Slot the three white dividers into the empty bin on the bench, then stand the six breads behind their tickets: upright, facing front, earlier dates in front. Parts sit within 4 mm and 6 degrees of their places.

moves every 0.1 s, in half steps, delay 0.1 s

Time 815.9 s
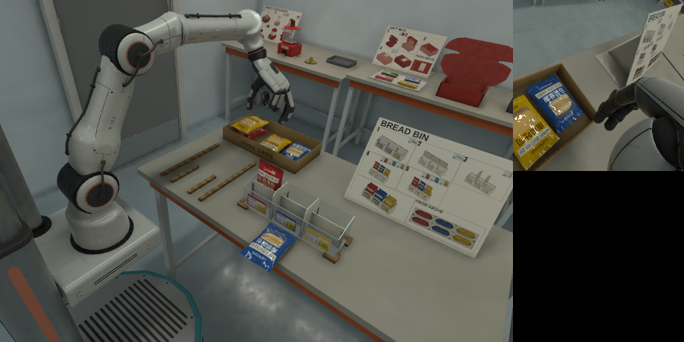C537 R515631518484599502593516468104t521504677i534628678m509629678r486557594l470556584e425562443

R491572545494532485500
R491574543496532485500
R492566539498528486500
R495550530497520488500
R496532518497514494500
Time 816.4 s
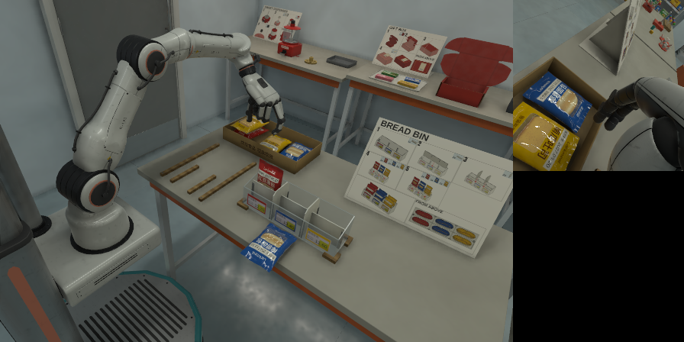C537 R513649530498600500581502442104t521504677i534628678m509629678r486557594l470556584e428571458

R499512506500506498500
hold
hold
R498498498500500500500
hold
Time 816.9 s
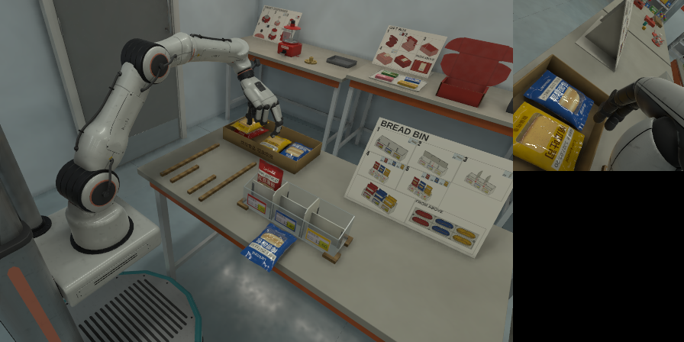C537 R513652532500600500579500438104t521504677i534628678m509629678r486557594l470556584e429574462

R502500500
R517510510500496500500
R536520522500494500500
R552534536500492500500
R560546541502490500500
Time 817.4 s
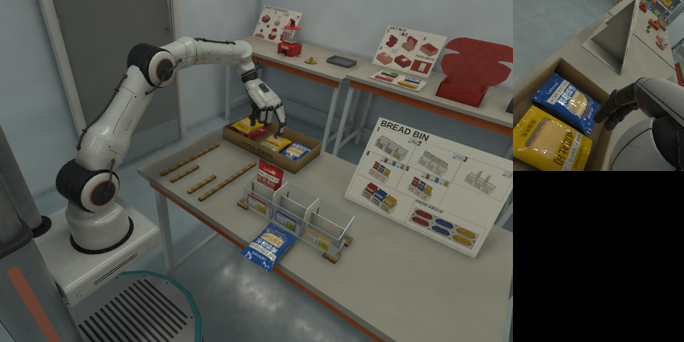C537 R518655536500600499580500441104t521504677i534628678m509629678r486557594l470556584e432578465

R547556531502492498500
R526558517502496498500
R509560507
R502558500
R500544496
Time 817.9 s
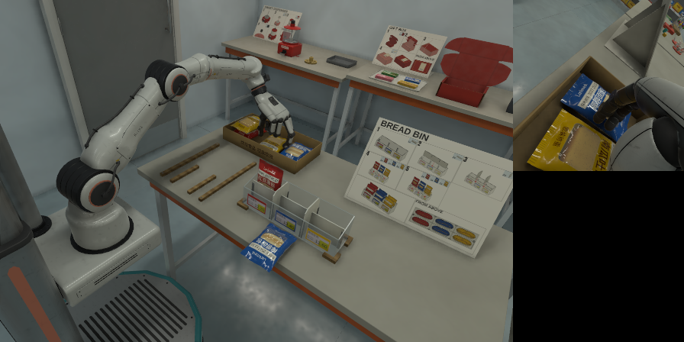C537 R527671542499600499583500444104t521504677i534628678m509629678r486557594l470556584e439590473

R498528496
R498514498i500501500
hold
hold
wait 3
Rm500502501
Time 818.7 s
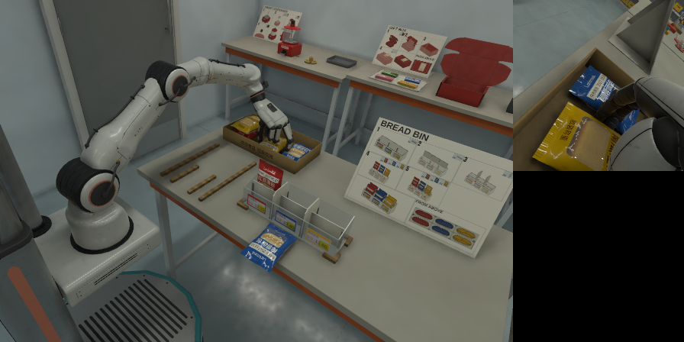C537 R527676542501600499583499444103t521504677i534629678m509628678r486557594l470556584e440591473

Rt500505500i500495500m500495500
Rt500511500i500489500m500489500
Rt500512500i500488500m500488500
Rt500503500i500499500m500499500
Rt501515499i499494500m500493499r500500497l500500498
Rt502529497i499486499m500486498r500500496l501500496
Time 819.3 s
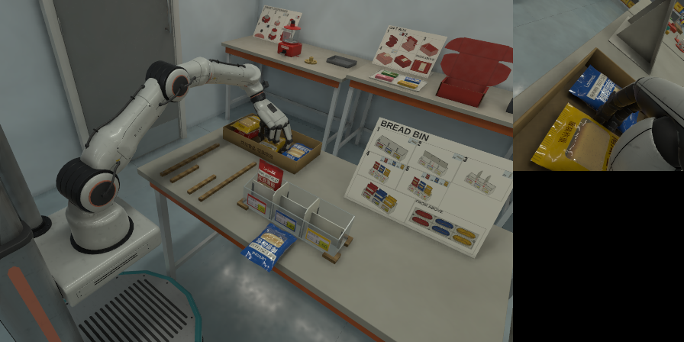C537 R527676542500600500583500444085t521513677i534620678m509619678r486557594l470556584e440591473

Rt502537494i498480498m500481496r500500496
Rt502530494i499482498m500482497r500500496l501501496
Rt501516497r500500496l501501496
Rt500504500i500493500m500492500r500501496
Rt499498501i501496500m500496501r500501496l500501497
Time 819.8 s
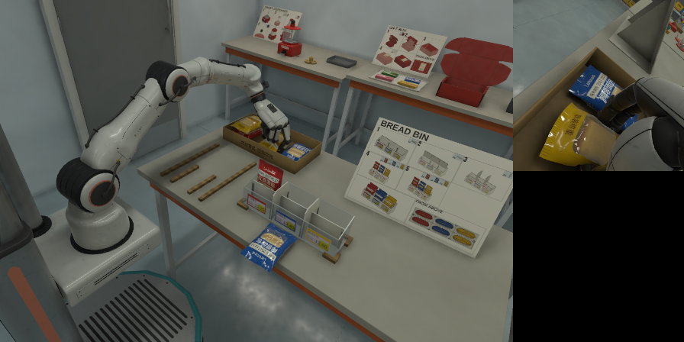C537 R527677542500600500583500444038t523542674i532601677m509601676r486557587l470557578e440591473

Rt499498501i501497500r500501496l500501497
R500498498t500501500i500497500r499501496l500501497
Rt500502500i500498500m500496500r499502498l500501498
Rt500503500i500499500m500497500l500500501
R500496496t500504500r500501502l500499503
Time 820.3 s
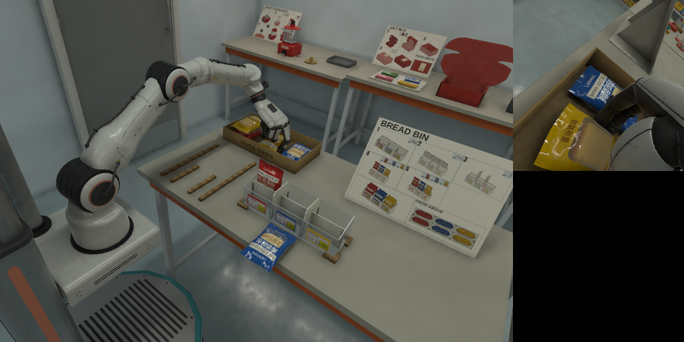C537 R527676542500600500583500444052t521529677i533601678m509603678r486559582l469559574e440591473

Rt500504500r500500504l501498504
Rm499497499r500499505l501499504
Ri500498500r500499504l501499503
Rt501506499r500499504l500499503
hold
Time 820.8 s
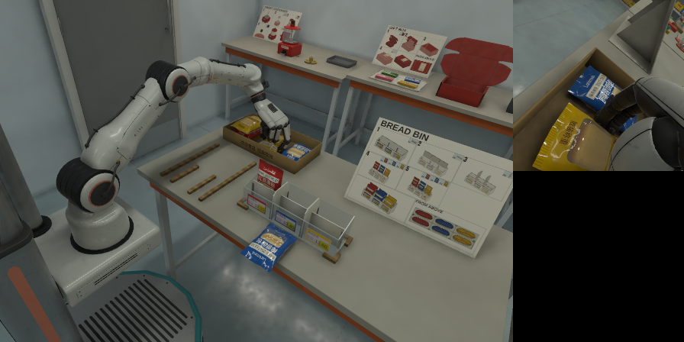C537 R527676542500600500583500444056t521526677i534603678m509604678r486558588l470556579e440591473

Ri500498500r500500502l500500502
Rm500497500r500500502
R500484498l501500501
R500464498t500506499l501500501
R500440498
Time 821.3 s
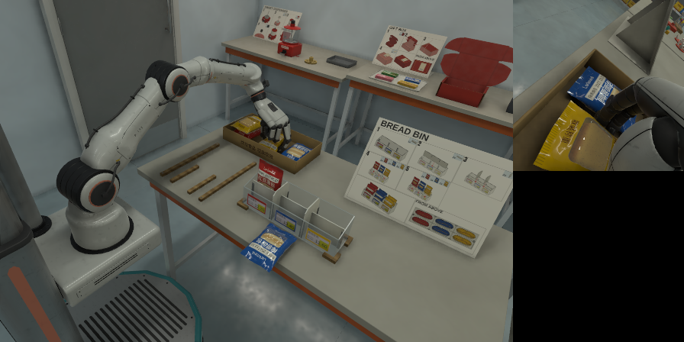C537 R527674542500600500583500444057t521526677i534603678m509604679r486558591l470556582e440591473

R498424498r500500501
R500430498
R500454498
R500478500
hold
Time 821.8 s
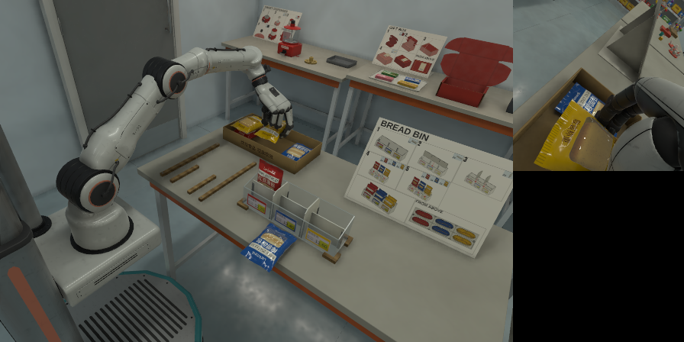C537 R527659542500600500583500444057t521525677i534603678m509604679r486558592l470556583e439588471

R498498498
Rl500500501
hold
hold
hold
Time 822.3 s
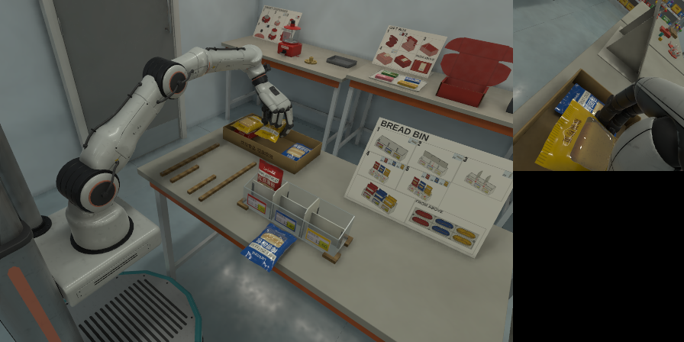C537 R527659542500600500583500444057t521525677i534603678m509604679r486558592l470556583e439588471

hold
R485490494502508500500
R469480493504516502500
R449468490506526503500
R435462487506534503500
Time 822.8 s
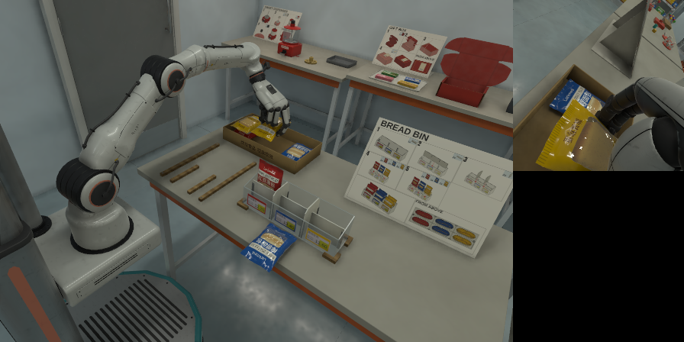C537 R523656541499600502578502437057t521525677i534603678m509604679r486558592l470556583e437587471

R429460486506536505500
R427464486505538507500
R421472486503538506500
R419480485501538506500
R415486485501538506500
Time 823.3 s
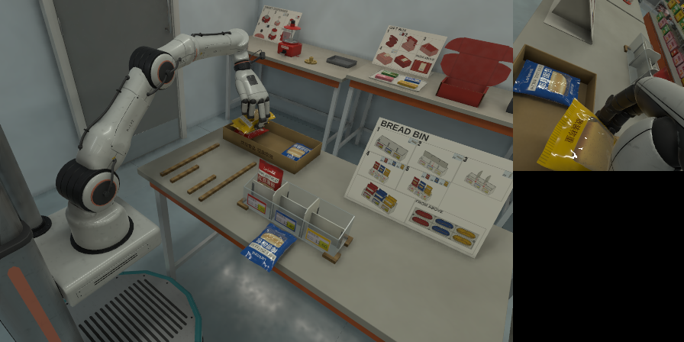C537 R503648538499600509552508415057t521525677i534603678m509604679r486558592l470556583e431581469

R413492485501538506500
R411496484501538506500
R411500484499538506500
R409506484497540506500
R409510484497540506500
